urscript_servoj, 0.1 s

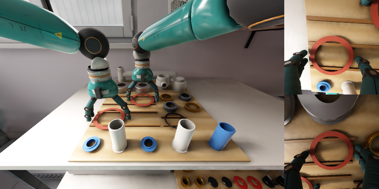R joints 91 6 -79 24 -92 77 -54, 591 -3 25, -1 -1 -100, 1 -100 1, 120, tips 0 -69 145, 12 68 146, -12 68 146. L joints 85 46 -87 95 -98 72 -21, 464 122 24, 1 1 -100, 1 -100 -1, 124, tips 0 71 146, 12 -70 147, -12 -70 147. Torso joints 472. Base. Head 0 30. Camera 198 0 269, 87 0 -50, 0 -100 0
servoj([1.5890, 0.1038, -1.3742, 0.4172, -1.6115, 1.3475, -0.9488]) # right
rq_move(13) # right
set_thumb([0.000, -0.069, 0.145]) # right
set_index([0.012, 0.068, 0.146]) # right
set_middle([-0.012, 0.068, 0.146]) # right
servoj([1.4817, 0.8016, -1.5182, 1.6576, -1.7188, 1.2495, -0.3666]) # left
rq_move(4) # left
set_thumb([0.000, 0.071, 0.146]) # left
set_index([0.012, -0.070, 0.147]) # left
set_middle([-0.012, -0.070, 0.147]) # left
set_torso([0.472])
set_base([0.000, 0.000, 0.0000])
set_head([0.0002, 0.5219])

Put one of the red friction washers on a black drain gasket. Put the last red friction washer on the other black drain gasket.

servoj([1.5892, 0.1047, -1.3745, 0.4193, -1.6120, 1.3477, -0.9472]) # right
rq_move(25) # right
set_thumb([0.000, -0.064, 0.145]) # right
set_index([0.012, 0.063, 0.146]) # right
set_middle([-0.012, 0.063, 0.146]) # right
rq_move(15) # left
set_thumb([0.000, 0.066, 0.146]) # left
set_index([0.012, -0.066, 0.147]) # left
set_middle([-0.012, -0.066, 0.147]) # left
